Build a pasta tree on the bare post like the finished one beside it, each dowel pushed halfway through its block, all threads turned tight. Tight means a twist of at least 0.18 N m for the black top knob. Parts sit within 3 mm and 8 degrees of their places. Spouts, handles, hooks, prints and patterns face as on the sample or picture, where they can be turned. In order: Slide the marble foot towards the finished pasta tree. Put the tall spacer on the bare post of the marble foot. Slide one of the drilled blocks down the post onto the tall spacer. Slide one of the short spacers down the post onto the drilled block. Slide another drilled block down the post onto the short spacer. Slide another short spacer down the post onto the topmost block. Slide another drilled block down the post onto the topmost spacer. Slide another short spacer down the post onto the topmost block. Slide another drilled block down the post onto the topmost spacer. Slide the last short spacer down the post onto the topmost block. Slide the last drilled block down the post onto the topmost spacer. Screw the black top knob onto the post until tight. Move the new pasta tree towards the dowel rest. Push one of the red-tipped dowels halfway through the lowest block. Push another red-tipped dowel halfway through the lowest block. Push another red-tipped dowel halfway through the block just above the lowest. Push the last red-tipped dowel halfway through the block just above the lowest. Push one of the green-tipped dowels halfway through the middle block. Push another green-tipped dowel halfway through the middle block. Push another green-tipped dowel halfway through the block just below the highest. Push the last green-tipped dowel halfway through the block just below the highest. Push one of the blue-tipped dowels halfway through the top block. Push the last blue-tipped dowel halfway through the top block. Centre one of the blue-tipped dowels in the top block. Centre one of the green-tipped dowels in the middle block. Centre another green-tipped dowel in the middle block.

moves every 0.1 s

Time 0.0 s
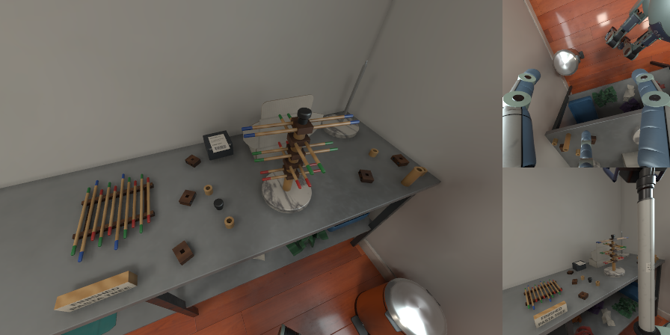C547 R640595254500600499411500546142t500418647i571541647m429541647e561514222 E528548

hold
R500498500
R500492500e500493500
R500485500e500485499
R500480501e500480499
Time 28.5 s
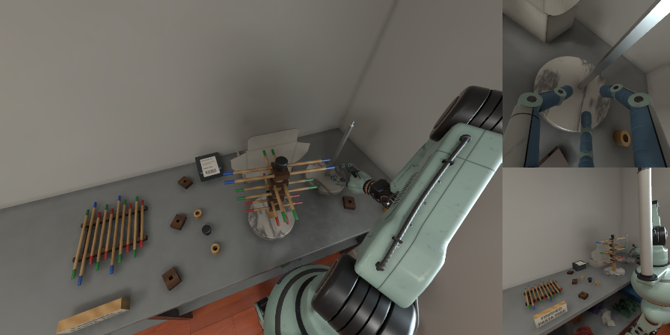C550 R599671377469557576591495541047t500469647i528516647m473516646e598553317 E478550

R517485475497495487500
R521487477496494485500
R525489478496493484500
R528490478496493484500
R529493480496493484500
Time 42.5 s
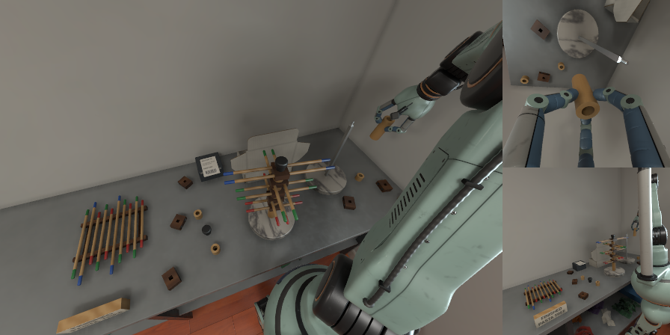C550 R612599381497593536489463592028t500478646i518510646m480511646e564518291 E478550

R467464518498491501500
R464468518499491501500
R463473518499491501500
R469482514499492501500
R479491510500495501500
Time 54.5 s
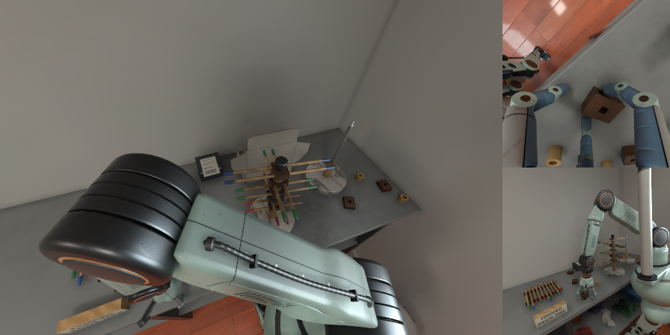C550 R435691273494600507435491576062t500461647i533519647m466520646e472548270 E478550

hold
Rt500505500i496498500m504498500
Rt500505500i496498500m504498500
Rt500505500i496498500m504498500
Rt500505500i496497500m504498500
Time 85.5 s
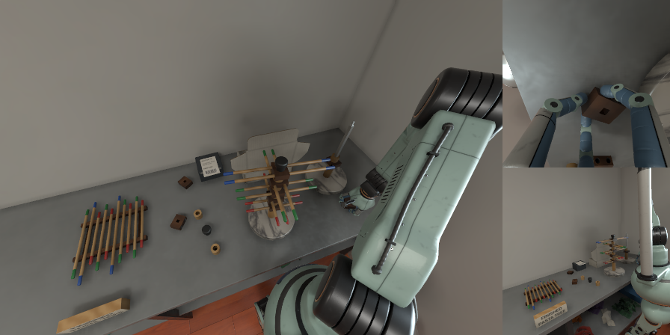C550 R609691347502600508515491598030t500493647i528516647m474515646e586547320 E478550

Rt500503500i496498500m504498500
Rt500501500i499499500m501500500
Rt500507496i488494496m511494496
Rt500515490i478488489m521488489
Rt500518487i473485485m527485485
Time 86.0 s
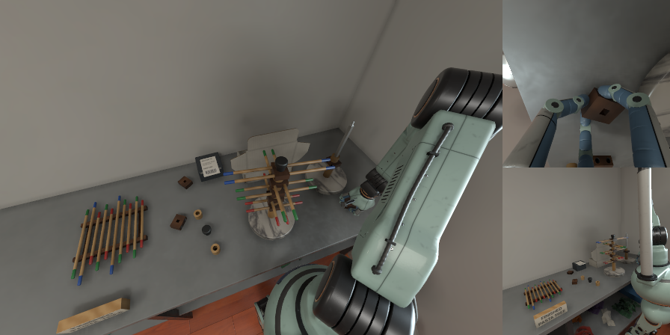C550 R609691347502600508515491598023t500497644i526513646m475512646e586547320 E478550

Rt500516489i473486486m527487485
Ri473487486
hold
hold
R500491500i472488486m528488485
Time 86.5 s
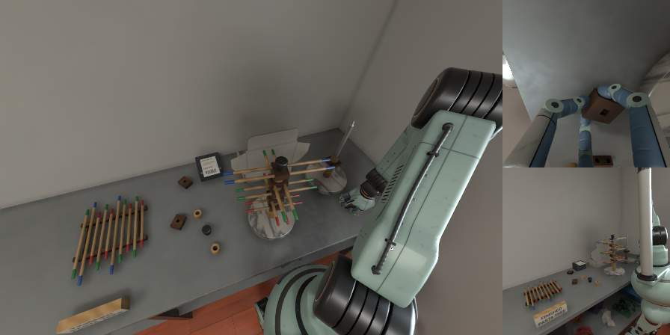C550 R609691347502600508515491598023t500498644i526513646m475512646e586547320 E478550

R500481501500501500500
R499471502501504500500t500514491
R497462505501507500500
R497454508500510499500
R496450509500512499500
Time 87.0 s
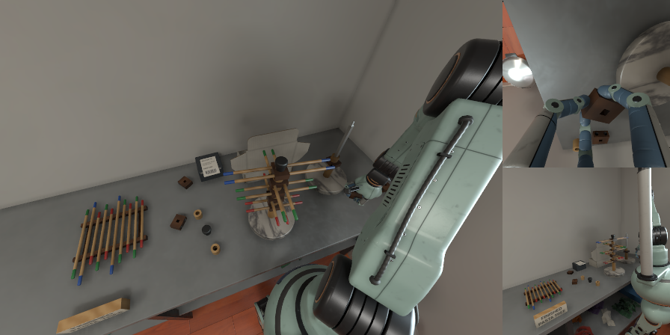C550 R608671350504599509527490596023t500498644i526513646m475512646e579535312 E478550

R495448510501513499500i472489486m529489485
R495448510501513499500
R494448511501514499500
R493449511501514499500m529490485
R491450512501515499500
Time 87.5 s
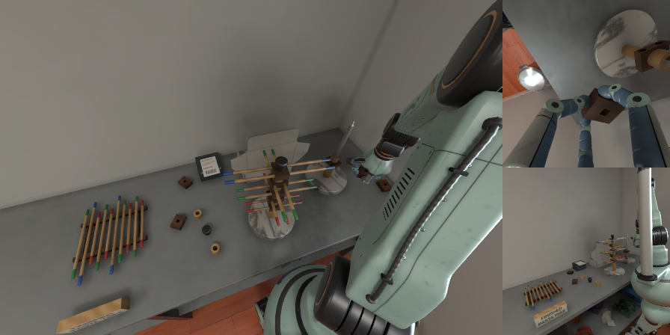C550 R605642355509599510550487585023t500498644i526514646m475512646e565521298 E478550

R490450514501516499500
R488450516502516498500t500513492i471489486m529490485
R486452518502516498500
R484454520502517499500
R484456523503517499500
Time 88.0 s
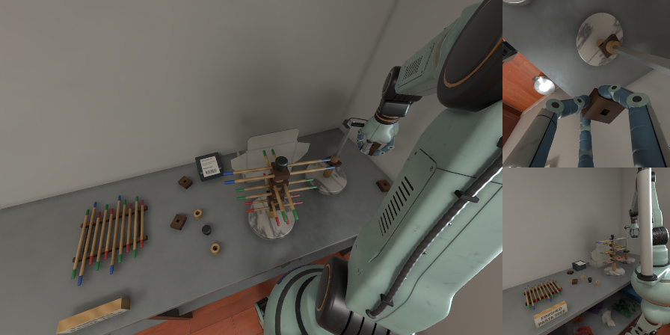C550 R598616365516598509574482565023t500498644i526514646m476512646e555516289 E478550

R482458527503517499500
R481462530503517499500t500512493i471490486m529491485
R480471536503516499500
R480480540503514499500
R484491534502509499500
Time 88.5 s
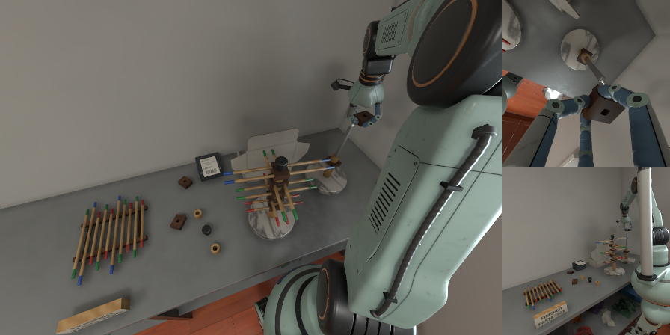C550 R588599383521597509589477540023t500498644i526514646m476513646e552518294 E478550

R489499523501505499500
R494501512
R498500505501501500500t500511493i470490485
R500500501
hold
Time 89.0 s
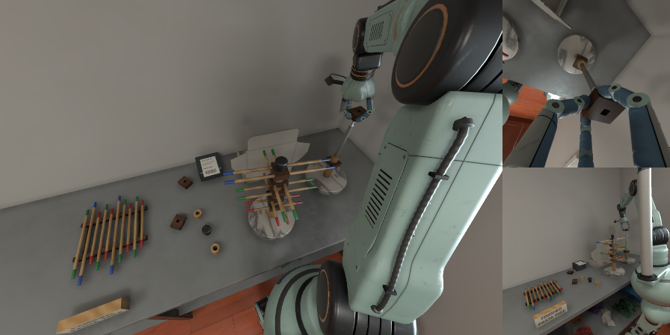C550 R585600388522597509590476537023t500498644i526514646m476513646e552520300 E478550

hold
Rt500510494i470491485m530491484
hold
Rt500515489i473486486m526486486
hold
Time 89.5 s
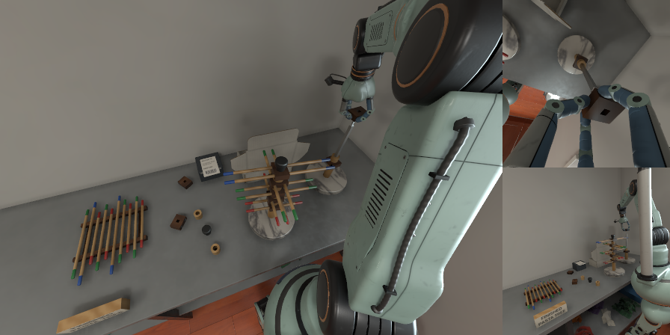C550 R585600388522597510590476537023t500499644i526514646m475512646e552520299 E478550

hold
R500501500
R501503500500499501500
R502505500
R502506500499499501500
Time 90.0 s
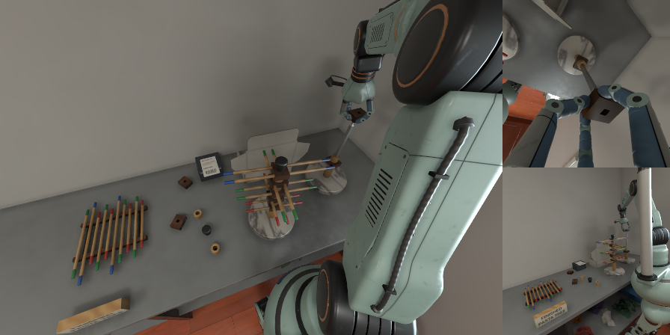C550 R586601388521597510590477538023t500499643i526514646m475512646e552520300 E478550

R501505500
R501505500499499501500
R502506500
R502506500
R502505500499499501500
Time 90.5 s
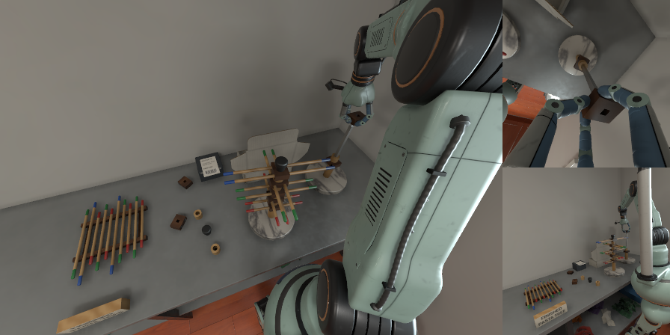C550 R587604388520598508589479539023t500499643i526514646m475512646e553521301 E478550

R501505500
R500506500t500514491m527488486
R500506500
R500505500
R500506500
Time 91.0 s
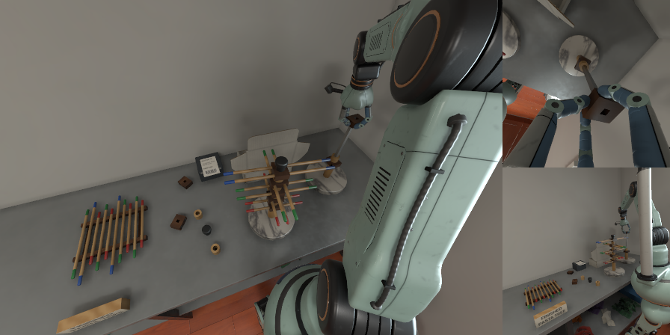C550 R587607388519598508589479540023t500498644i526513646m476512646e554522302 E478550

R500506500
R500506500
R500505500
R501506500
R501507500
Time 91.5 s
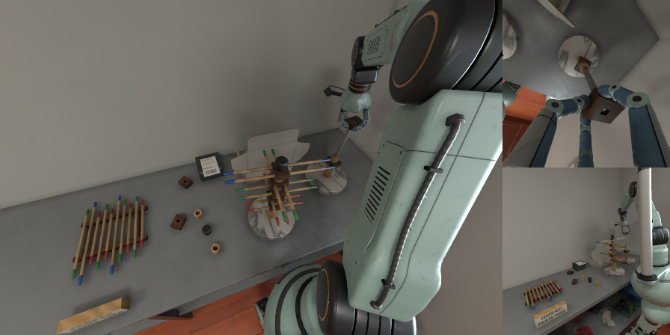C550 R587609388519598508589479540023t500498644i526513646m476512646e554522303 E478550

R501500500
hold
hold
hold
Rt500515490i472489486m526487486
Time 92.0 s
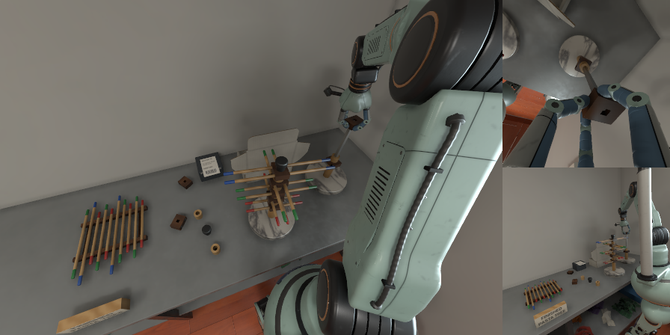C550 R587609388519598508589479540023t500498644i527512646m476513646e554522303 E478550

Ri473487486m526486486
R500501501
R500502501
R501503500
R501504500
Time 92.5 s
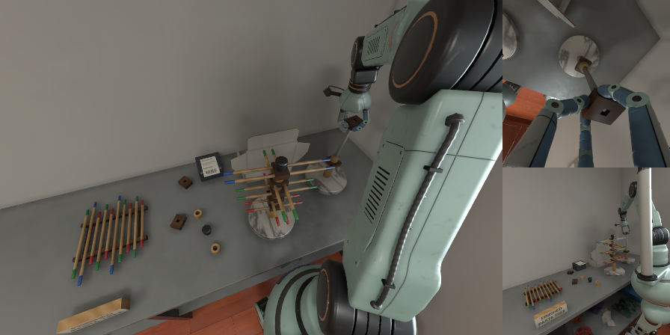C550 R587609388519598508589479540023t500498644i526512646m476512646e554522303 E478550

R501504500
R501505500500500500500
hold
hold
hold
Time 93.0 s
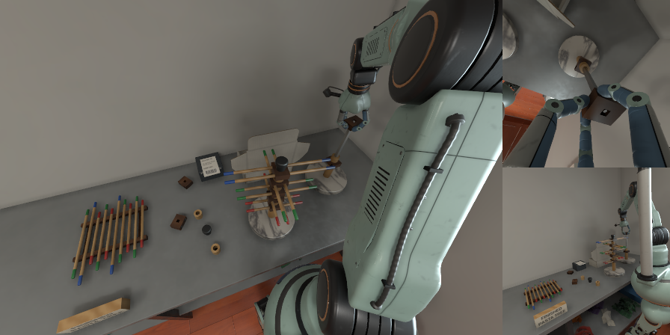C550 R587610388520598509589479540023t500498644i527512646m476512646e554522303 E478550

R502510500
R502518500500500499500
R502526500
R502537500499501499500
R502546501i473487488m525488489
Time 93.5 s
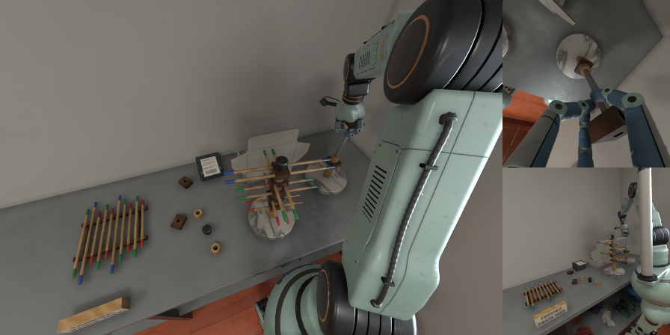C550 R587620388522597509589476539006t500509637i512504639m489504639e553523305 E478550

R502535502500500499500t500506497i483494493m514495494
R500530499t500505498m513495494
R499497499500500500500t500487509i510508507m495506506
Rm496505506
Ri508508505m495505505
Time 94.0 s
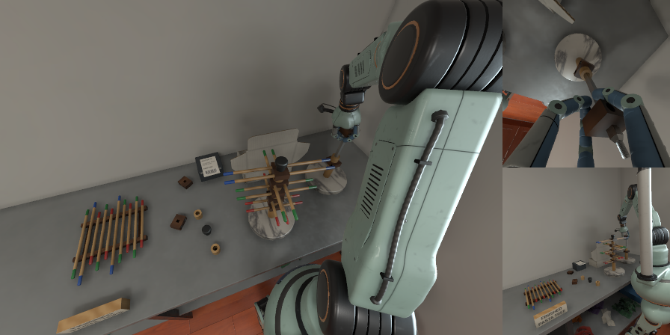C550 R587625388523597509589476539010t500499645i519510646m485508646e554525307 E478550

Rt500502499i491497497m507498497
Rt500513492i479489490m517490489
Rt500522487i474485484m523487484
Rt500516491i481490488m518490488
Rt500507497i490496496m510495495
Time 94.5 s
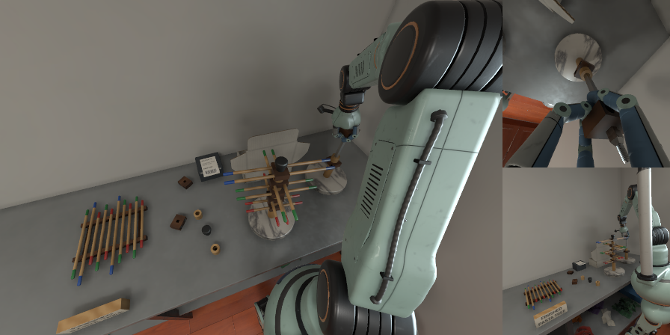C550 R587626388523597508589476540007t500511639i511503641m489503642e554525307 E478550

Rt500499501i494500498m507499497
R500501499501500498500t500505496i485495492m515495491
R500506499502500497500t500507494i481493489m519492488
R500511499502500496500t500506496i481493489m519492488
R500514499502500497500t500502500
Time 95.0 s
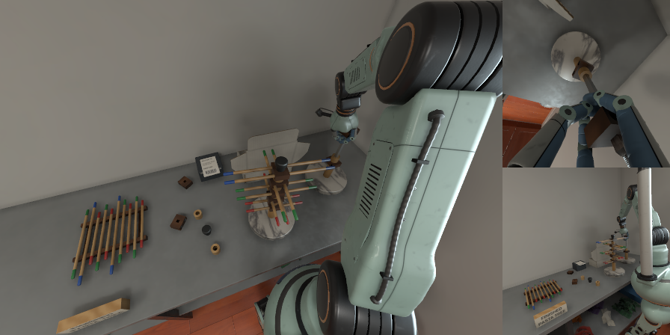C550 R587629388527596511587471539004t500518634i506499640m494500640e553525308 E478550

R500495500500500502500i486496492
Rt500499501m514495491
hold
Rm515496491
Rm514496491
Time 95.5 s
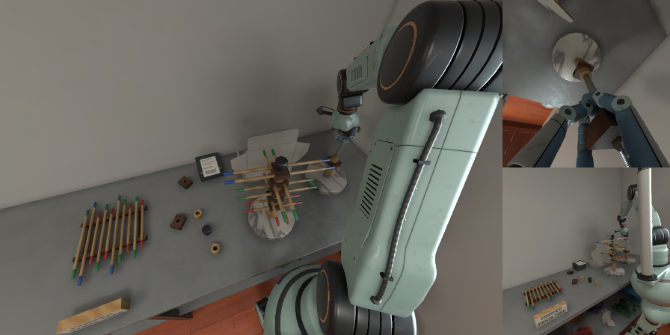C550 R587627389525596510588473539004t500518635i506498640m494499640e554525308 E478550

R500500499i493498495m508498495
R499500499i500500499m499500500
Rt500498500i503501500m497501500
Rt500496501i504502501m495503501
Rt500486504i509507502m490507502
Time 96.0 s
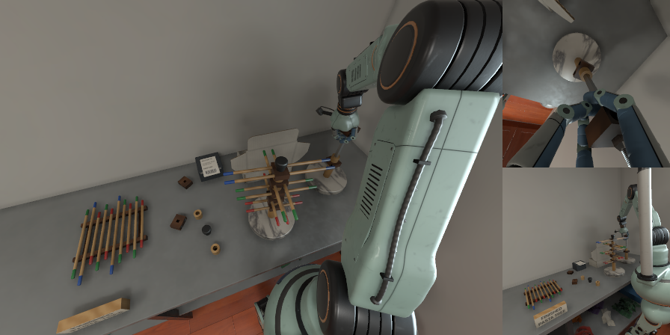C550 R587627388525596510588473539007t500516635i510499640m490500641e553525308 E478550

Rt500468511i517513505m484512505
Rt500468510i517513505
Rt500476507i512511504m494507504
Rt500486503m500503502
Ri502504501
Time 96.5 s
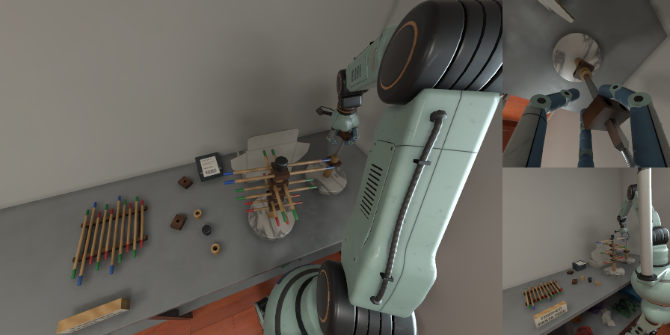C550 R587627388525596510588473539037t500478647i528515646m477512647e553525308 E478550

hold
hold
Rm501501500
R500505500t500499500
R500513500
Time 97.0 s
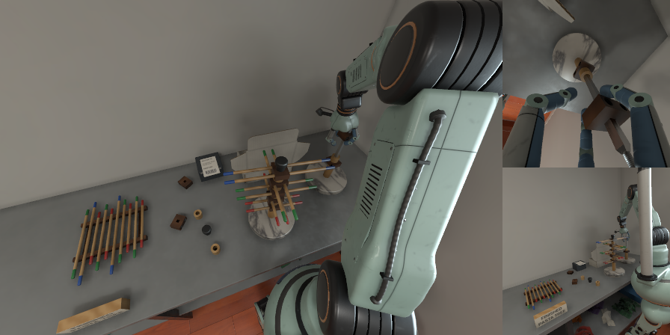C550 R587628388525596510588473539039t500475647i528516646m478513647e553525308 E478550

R500520500
R500523500
R500524500i499500500
R500525500i498499500
R500525500i496498500
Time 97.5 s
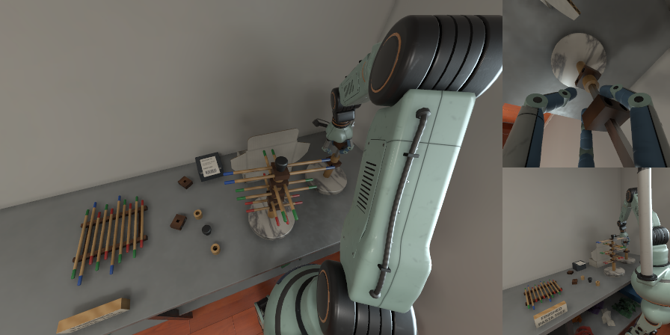C550 R587641388525596510588473539038t500475647i527516647m478513647e555529313 E478550

R500525500i496498500
R500523500
R500521499
R500517500
R500513500
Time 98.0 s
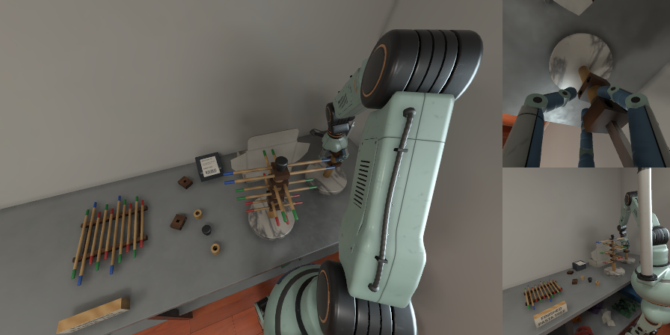C550 R587653388525596510588473539036t500475647i524514647m479513647e556533319 E478550

R500510500
R500509499
R500507500
R500504500
hold
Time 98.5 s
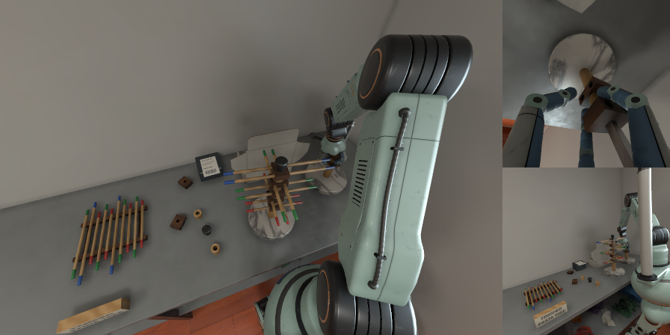C550 R587656388525596510588473539036t500475647i524514647m479513647e556535321 E478550

hold
hold
hold
hold
hold
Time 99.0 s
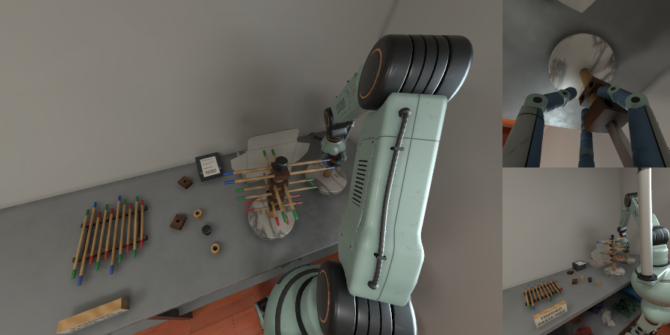C550 R587656388525596510588473539036t500475647i524514647m479513647e556535321 E478550

Rt500488500i511506500m489506500
Rt500486500i515509500m488507500
Ri512507500
Ri502501500
hold
